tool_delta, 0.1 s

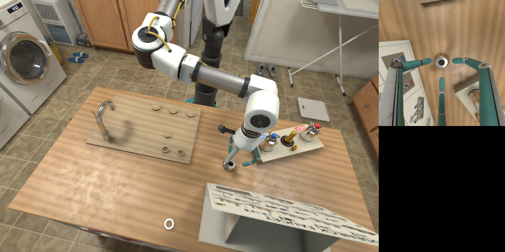R 202 644 312, 0 100 0, 76 0 65, 64, tips 0 -39 199, 33 19 199, -34 19 200. Base. Camera 698, 4 81 59, 100 -5 0

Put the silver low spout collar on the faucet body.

R501500505500500500501t500500500i500500500m500500500 B500500500
